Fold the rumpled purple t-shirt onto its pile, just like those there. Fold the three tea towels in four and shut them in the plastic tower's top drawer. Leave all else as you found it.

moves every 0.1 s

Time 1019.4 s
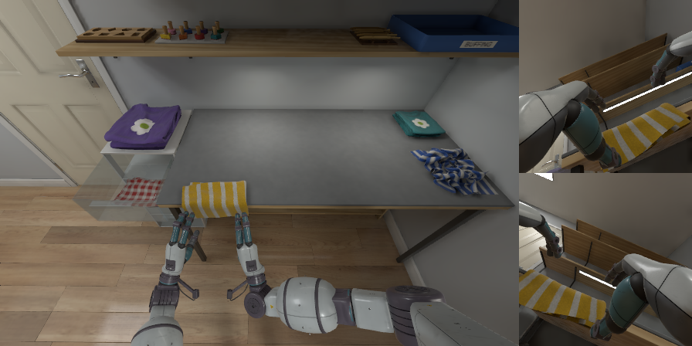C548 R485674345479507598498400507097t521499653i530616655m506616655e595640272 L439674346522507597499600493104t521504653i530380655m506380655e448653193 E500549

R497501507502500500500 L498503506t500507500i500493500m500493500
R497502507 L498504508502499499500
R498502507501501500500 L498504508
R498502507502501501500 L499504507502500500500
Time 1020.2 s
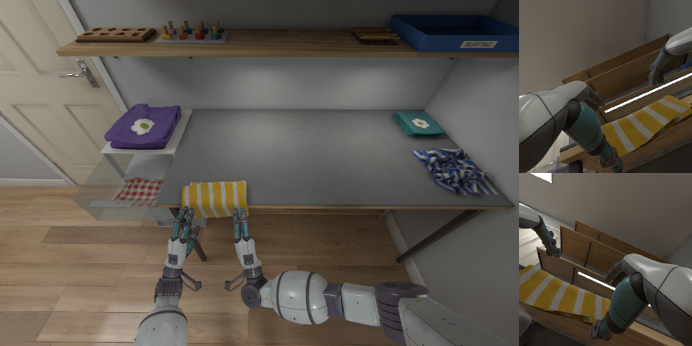C548 R483675352481502598500400502097t521499653i530616655m506616655e589641275 L437676353521501598500600499116t521510653i530374655m506374655e449655203 E500549

R500500517 L500500516
R500500518 L500500517
R500500517 L500500518
R500500517 L500501517
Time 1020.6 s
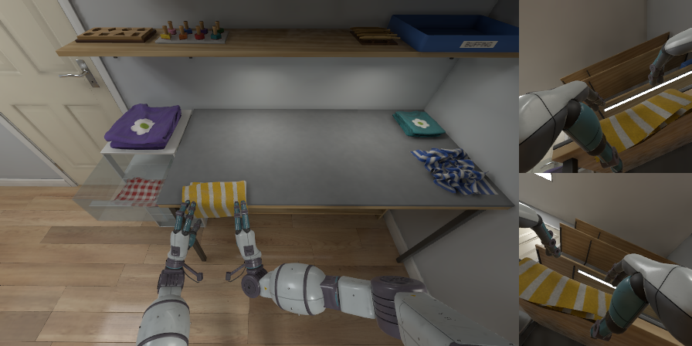C548 R483675359481502598500400502097t521499653i530616655m506616655e587641278 L437677360521501598500600499116t521510653i530374655m506374655e449656209 E500549

R500500517 L500500518
R500499518 L500500519e507502518
R501500519 L501499520e506502519
R501500520 L501500520
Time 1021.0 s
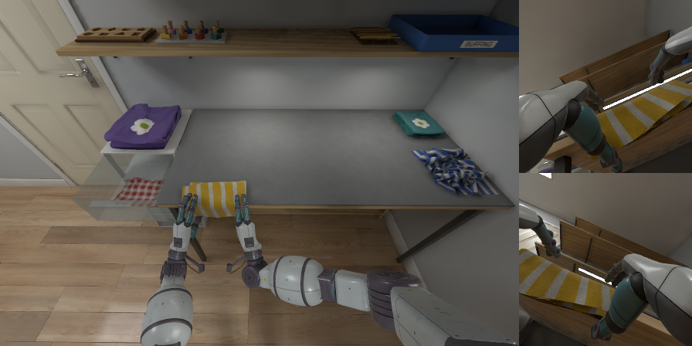C548 R483675367481502598500400502097t521499653i530616655m506616655e585640281 L437676368521501598500600499116t521510653i530374655m506374655e451657217 E500549

R500500519 L500500520
R500501518e493496511 L500500519
R500499515 L501499515
R500495508 L500496508
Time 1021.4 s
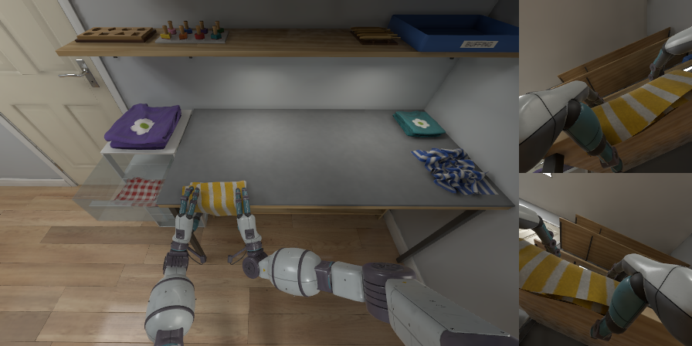C549 R483675374480502598500400502097t521499653i530616655m506616655e582638285 L438676375521501598500600499116t521510653i530374655m506374655e450657225 E500549

R500495501 L500495501
R501493498 L500494498
R500493499 L500493499
R500494499 L500493500
